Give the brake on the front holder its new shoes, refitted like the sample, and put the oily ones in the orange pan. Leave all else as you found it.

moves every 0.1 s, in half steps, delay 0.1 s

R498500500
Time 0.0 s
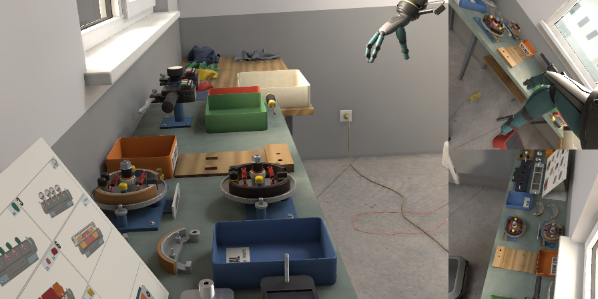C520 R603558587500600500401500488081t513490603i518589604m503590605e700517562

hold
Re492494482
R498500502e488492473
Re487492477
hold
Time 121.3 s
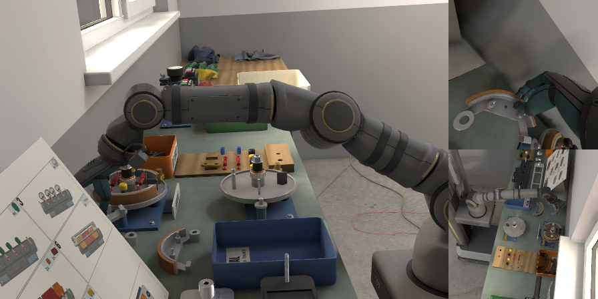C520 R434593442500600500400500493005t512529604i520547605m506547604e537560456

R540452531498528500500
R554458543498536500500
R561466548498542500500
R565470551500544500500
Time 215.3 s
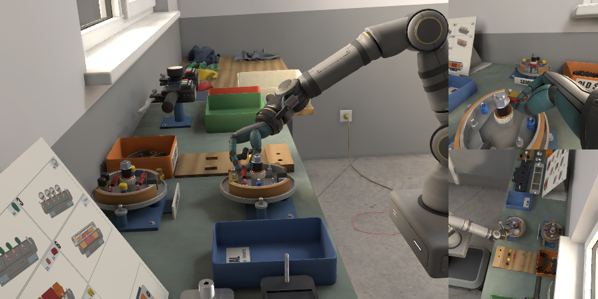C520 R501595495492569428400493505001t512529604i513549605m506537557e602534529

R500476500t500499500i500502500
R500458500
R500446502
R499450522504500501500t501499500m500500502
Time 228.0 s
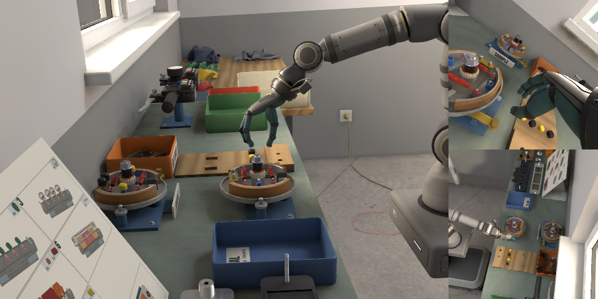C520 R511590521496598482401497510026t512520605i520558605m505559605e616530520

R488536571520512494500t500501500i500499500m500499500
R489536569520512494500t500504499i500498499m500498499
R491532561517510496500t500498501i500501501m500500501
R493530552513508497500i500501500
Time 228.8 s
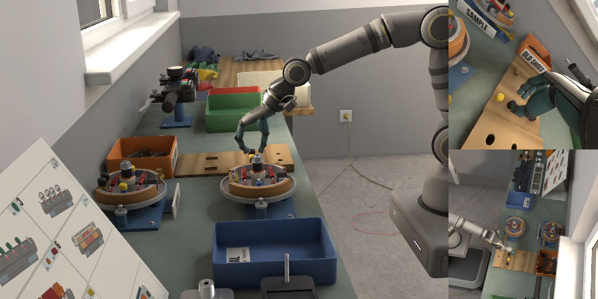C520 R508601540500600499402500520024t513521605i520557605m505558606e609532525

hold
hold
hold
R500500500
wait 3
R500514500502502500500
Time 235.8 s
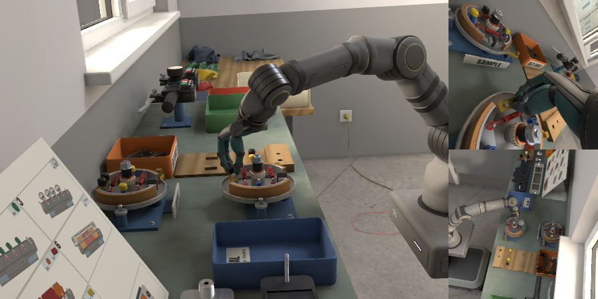C520 R495594493501600502438499578010t513528605i520551605m505550605e583545509

Rt500501500i500499500m500499500
Rt500499500i500501500m500501500
Rt500499500i500502500m500502500
Rt500498500i500503500m500503500
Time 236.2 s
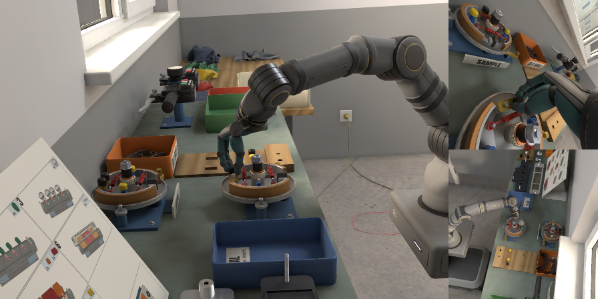C520 R495594493501600502438499578013t513526605i520552605m505551606e583545509

Rt500498500i500503500m500503500
Rt500496500i500505500m500505500
Ri500503500
hold
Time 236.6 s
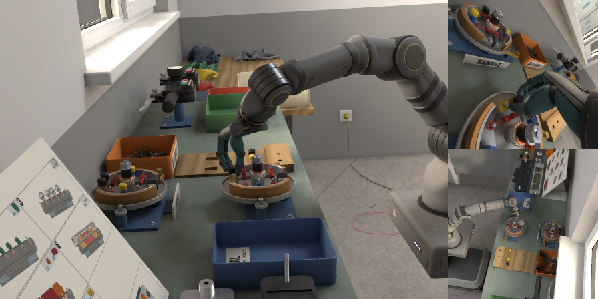C520 R495594493501600502438499578020t513523605i520556605m506556606e583545509

hold
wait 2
R500490502
R500476502
R503468513500494500500
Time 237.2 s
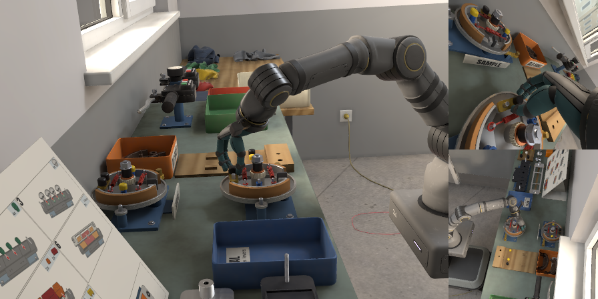C520 R495593493501600502438499578023t513522605i520557605m506557606e583545509

R507472532500482500500
R510482556500470500500
R513494570498462500500
R516502577498458500500
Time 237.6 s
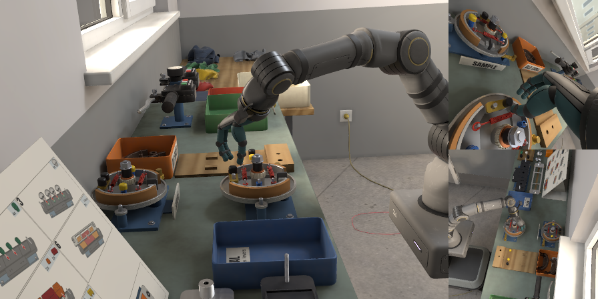C520 R496589497501600503431499573023t513522605i520557605m506557606e587541512

R517506580498456502500
R517508580500454502500
R515510579500454500500
R516512577500456500500
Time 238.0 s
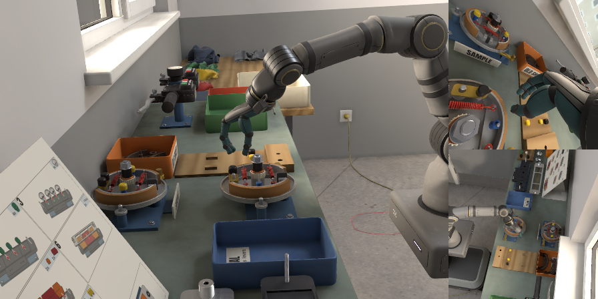C520 R499590511500600502415499552023t513522605i520557605m506557606e598535519

R516514577498456500500
R516514577498456500500
R515514579500456500500
R515514581500454500500
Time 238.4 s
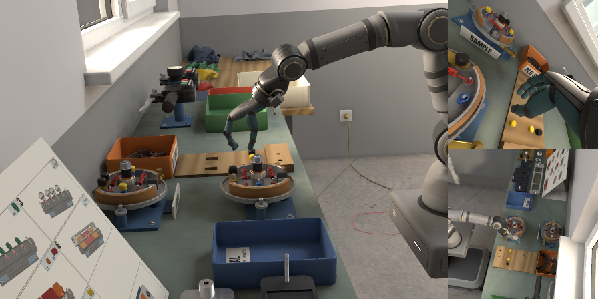C520 R502593524500600501404500527023t513522605i520557605m506557606e605533523

R515514581500454500500
R513516579500454500500
R514518577500454500500
R514520577498454500500
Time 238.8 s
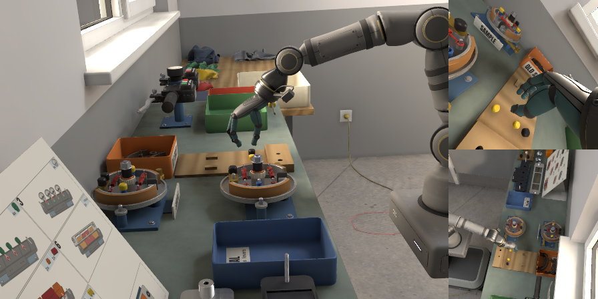C520 R504595538500600501400500501023t513522605i520557605m506557606e606533528

R516522577498456500500
R514522569500460500500e487518559
R512522558500466500500
R507518542500474500500
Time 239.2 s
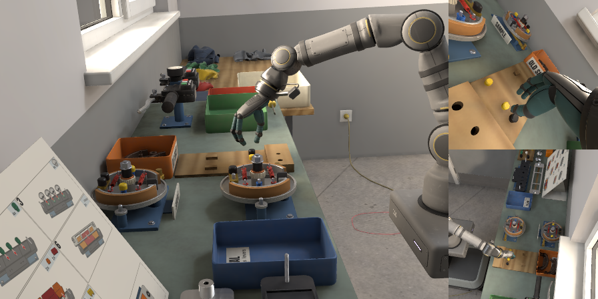C520 R507599551500600500403500475023t513522605i520557605m506557606e604535536

R506518528500484500500
R503512515500490500500
hold
R500502502
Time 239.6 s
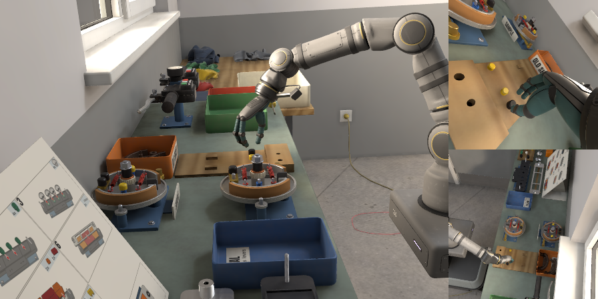C520 R508602557500600500407500463023t513522605i520557605m506557606e602538542

hold
hold
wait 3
R500514500
R500528500
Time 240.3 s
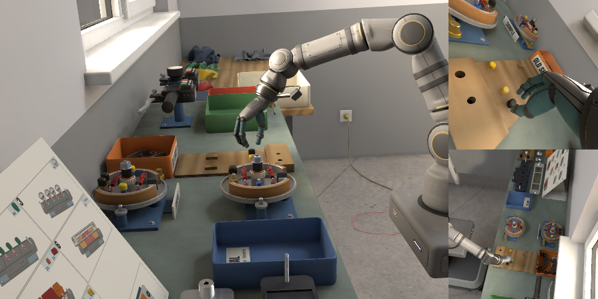C520 R508602557500600500408500462023t513522605i520557605m506557606e602538543

R500534500500500498500
R500528500
R500516500
hold
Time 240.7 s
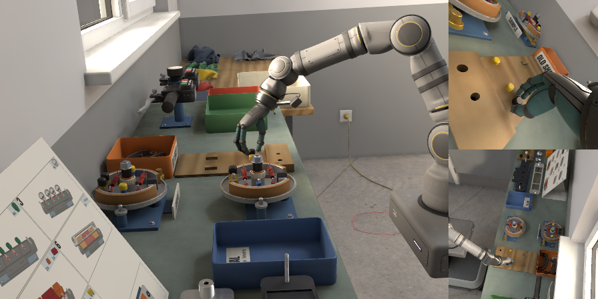C520 R508608557501600500408501462023t513522605i520557605m506557606e601539544

hold
hold
Rt500505500i500497500m500496500
Rt500507500i500495500m500494500
Rt500507500i500495500m500494500
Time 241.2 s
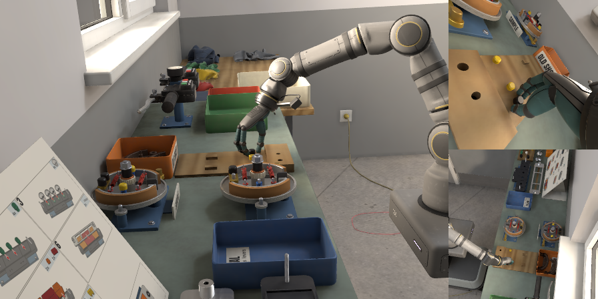C520 R508608557501600500408501462020t513523605i520555605m506556606e601539544

Rt500507499i500495500m500494499
Rt500501499i499494500m500498499
Rt500505498i499498499m500497498
Rt500510497i499497498m500496498
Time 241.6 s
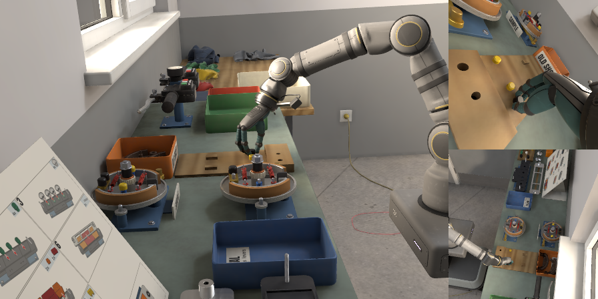C520 R508608557501600500408501462012t513526605i520551606m506551606e601539544

Rt501511497
Rt500509498m500497499
R500490500
R499480496
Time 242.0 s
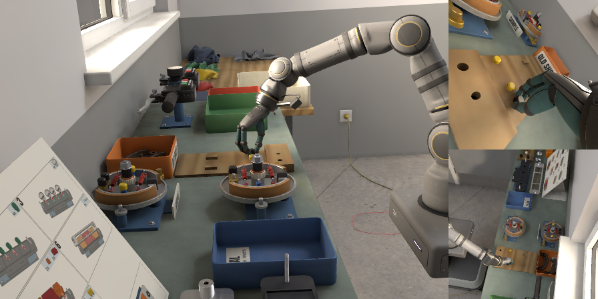C520 R508608557501600500408501462011t513528605i520552605m506551605e601539544

R493466474502494500500
R489456446500488500500
R482452414500480500500m499496498
R478454393500476500500i499496499
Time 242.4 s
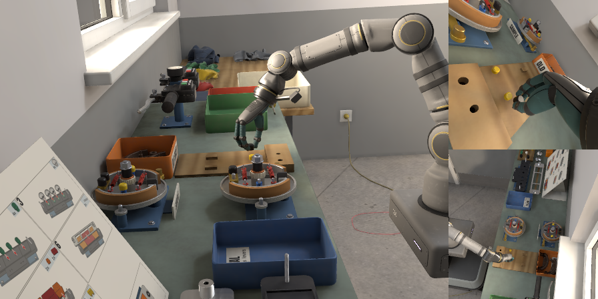C520 R507602552500600500409501458011t513528605i520552605m506551605e602538542

R478456378500474500500
R476460374500474500500t500509497
R476464374500472500500
R474468374498472500500
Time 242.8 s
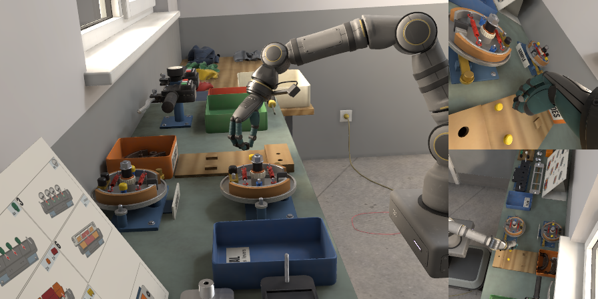C520 R503595531500600501417501445010t513529605i520552605m505551605e600537537

R474472374498472500500m500495499
R475474372498472500500i499495499
R475476372500472500500
R476482376500472500500m500495498
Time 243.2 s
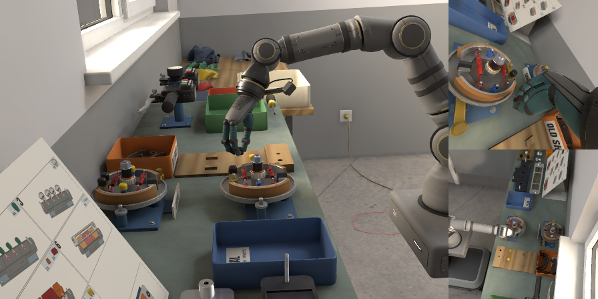C520 R499590508501600500428501431010t513529604i520552605m505551606e594538534

R479490391500476500500t500509497
R484498413500480502500
R490506443500486502500
R493510466
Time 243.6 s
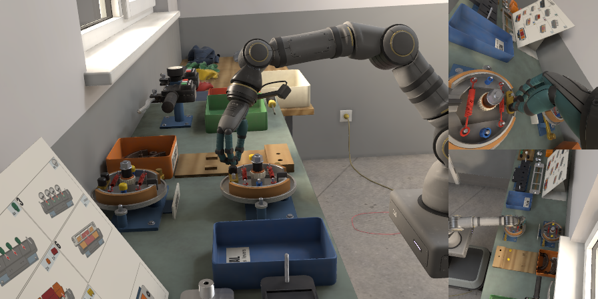C520 R496588490501600501438501421010t513529604i520552605m505551606e586542529

R497508485
hold
hold
hold
hold
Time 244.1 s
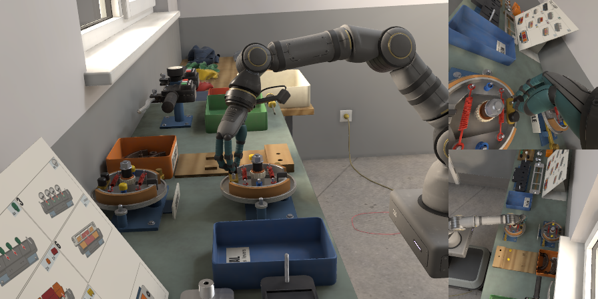C520 R495589487500600501440501420010t513529604i520552605m505551606e584543528

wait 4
R500500502498498500500
R500504502498498498500
R500506502497500497500
R502506502497500497500
R502506502
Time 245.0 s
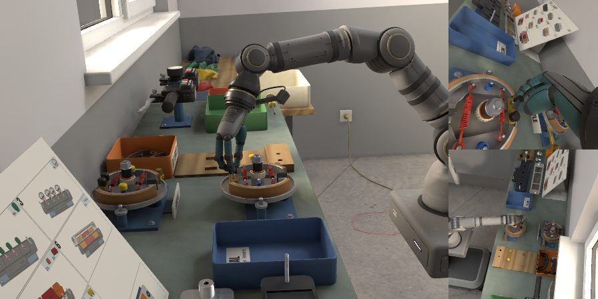C520 R495590487501600500440500420010t513529604i520552605m505551606e584544529

R502508502
R500510500
R500510500t499509497i499495498
R500510500
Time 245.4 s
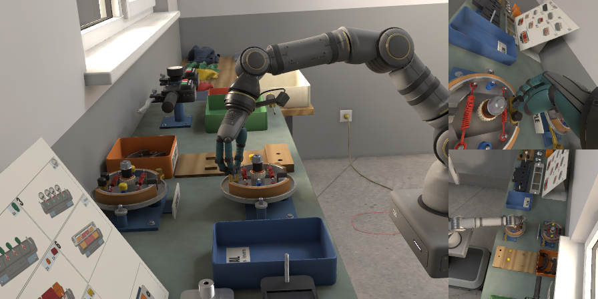C520 R496592487502600499440500420010t513529604i520552605m505551606e584544529

R500512502
hold
hold
R500502500
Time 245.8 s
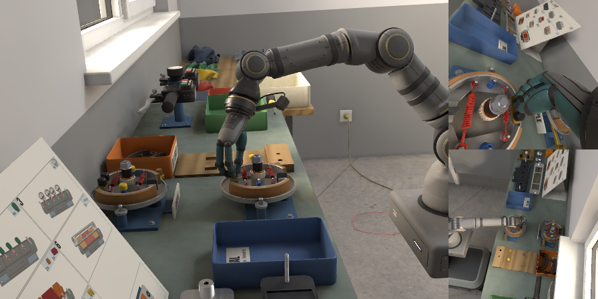C520 R495594487502600499440500420010t512529604i520551605m505551606e584544529

hold
hold
hold
Rt500504499i500498499m500497499
Rt500501500i500500501m500499500
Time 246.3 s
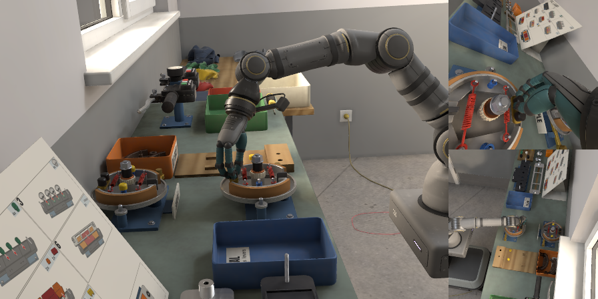C520 R495594487502600499440500420010t512529604i520551605m505551606e584544529

Rt500499500i500501500m500501500
Rt500499500i500502500m500502500
Rt500498500i500502500m500503500
Rt500497500i500503500m500503500
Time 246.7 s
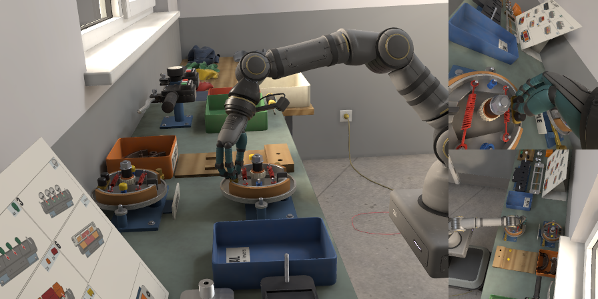C520 R495594487502600499440500420013t512527605i520553605m505553606e584544529

Rt500495500i500505500m500505500
Ri500503500m500503500
hold
Rm500500499
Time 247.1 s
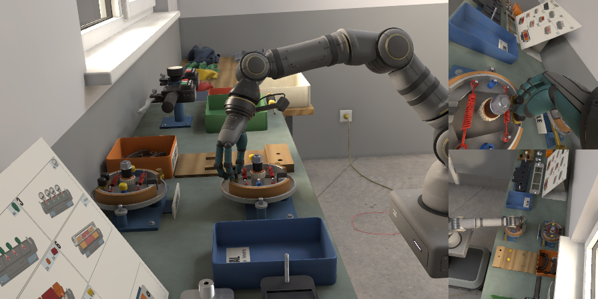C520 R495594487502600499440500420022t512523605i520557605m505557606e584544529

R500490502
R500476502
R502466509500506500500
R505464522500518500500
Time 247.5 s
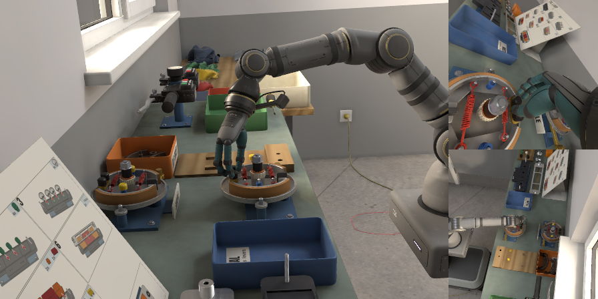C520 R496591487502600499440500420023t512522605i520557605m505557605e584544529

R511474535500530500500
R512486546500540500500
R514496550500544500500
R513502552500546500500
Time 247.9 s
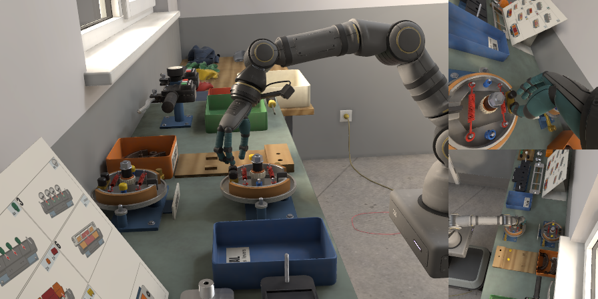C520 R497588493501600498427500432023t512522605i520557605m505557605e589540529

R513506552500546500500
R513510552500544500500
R514512550502544500500
R513512552502544500500
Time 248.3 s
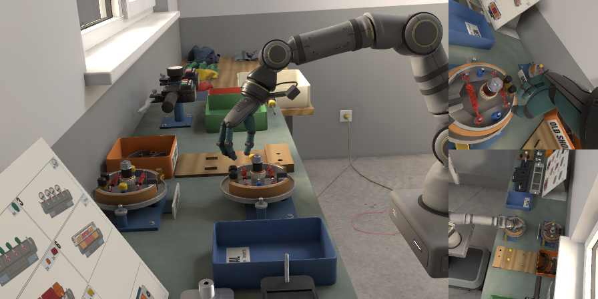C520 R499589502501600498411500455023t512522605i520557605m505557605e598536527

R514514550502546500500
R516514550500546500500
R516516550500546500500
R513516552502544500500
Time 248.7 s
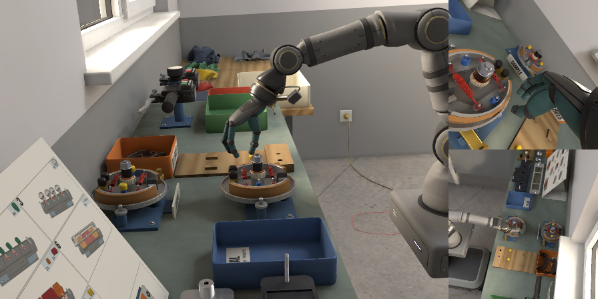C520 R502591510500600498402500481023t512522605i520557605m505557605e604533524

R513518552502544500500
R514520550502544498500
R513520552500546498500
R511520552500546500500
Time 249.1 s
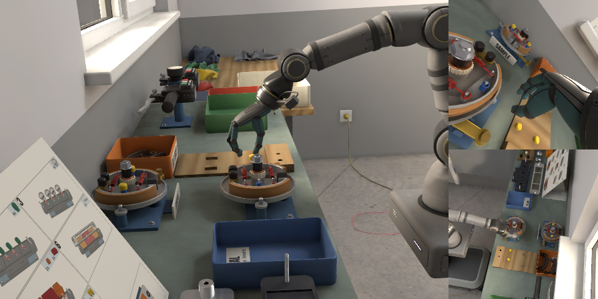C520 R504595519500600499400500508023t512522605i520557605m505557605e607532522

R511522552502546500500
R514524548502544500500
R512524546500540498500
R510524539500534500500
